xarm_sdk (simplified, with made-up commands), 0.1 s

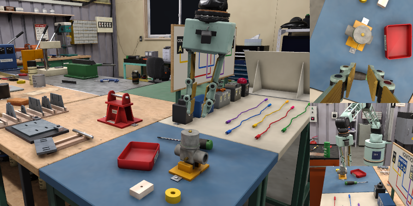R 897 -464 160, -1 12 -99, -27 95 12, 30. Camera 272 -836 359, 73 63 -25, 65 -76 -1
arm.set_servo_cartesian([897.5, -464.2, 159.9, 173.0, 1.5, -164.1])
arm.set_gripper_position(146)

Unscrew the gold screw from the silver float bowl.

arm.set_servo_cartesian([875.6, -471.1, 175.9, 174.7, -1.0, -183.1])
